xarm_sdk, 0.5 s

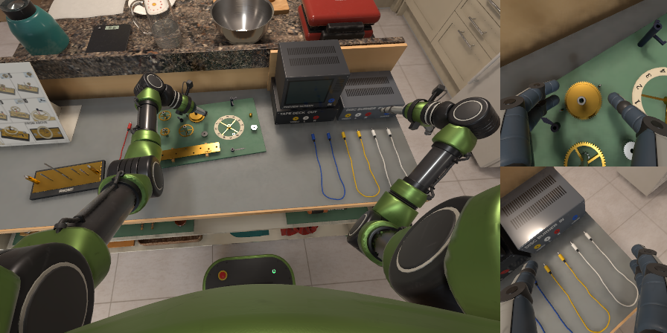R 534 -540 203, 45 -31 -84, -57 -82 0, 126, tips 0 -75 146, 12 74 147, -12 74 147. L 754 169 56, 50 -20 -84, -50 -86 -10, 68, tips 0 43 145, 12 -42 146, -12 -42 146. Base. Camera 97 -6 822, 44 -3 -90, -7 -100 0
right.set_servo_cartesian([534.1, -539.6, 203.1, -179.8, -33.1, -34.9])
right.set_gripper_position(850)
right.move_thumb(0.0, -74.9, 145.6)
right.move_index(11.5, 73.6, 146.7)
right.move_middle(-11.5, 73.7, 146.7)
left.set_servo_cartesian([754.2, 168.9, 55.6, -173.4, -31.8, -33.9])
left.set_gripper_position(456)
left.move_thumb(0.0, 43.3, 145.1)
left.move_index(11.5, -41.5, 146.4)
left.move_middle(-11.5, -41.5, 146.4)
base.move(0.0, 0.0, 0.0)

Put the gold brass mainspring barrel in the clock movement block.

right.set_servo_cartesian([534.2, -539.5, 202.4, -179.8, -33.1, -34.9])
left.set_servo_cartesian([752.8, 171.1, 29.5, -174.2, -31.5, -33.5])
left.move_thumb(0.0, 43.5, 145.1)
left.move_index(11.5, -41.8, 146.4)
left.move_middle(-11.5, -41.8, 146.4)
base.move(0.0, 0.1, 0.0)
